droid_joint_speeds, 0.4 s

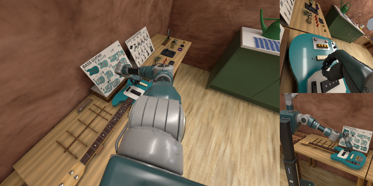R joints -8 65 -4 71 40 -94 130, 274 -655 104, 0 0 -100, -78 -62 0, 10, tips 15 35 123, 24 61 125, 6 59 125, -10 42 56, -22 42 51. Torso joints 857. Base. Head -74 53. Camera 72 -79 770, 16 -58 -80, -96 -27 0

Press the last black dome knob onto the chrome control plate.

[-0.67, -0.01, 0.67, -0.17, 0.38, -0.14, 0.47, 1.00, 0.000, 0.000, 0.000, 0.000, 0.000, 0.000, 0.000, 0.000, 0.000, 0.000, 0.000, 0.000, 0.000, 0.000, 0.000, -0.001, 0.000, 0.000, 0.000, 0.00, 0.00]
